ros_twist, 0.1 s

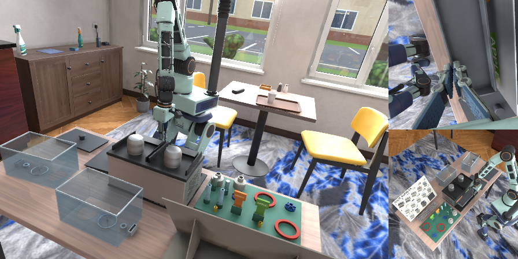R 327 174 108, -1 0 -100, 95 30 -1, 3. Base. Camera 1070 895 691, -72 -53 -44, -63 77 11

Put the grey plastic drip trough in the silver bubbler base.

twist: {linear: {x: -0.004, y: 0.001, z: -0.122}, angular: {x: 0.00, y: 0.00, z: 0.00}}
gripper: {position: 0.000}
cmd_vel: {linear: {x: 0.000, y: 0.000}, angular: {z: 0.00}}
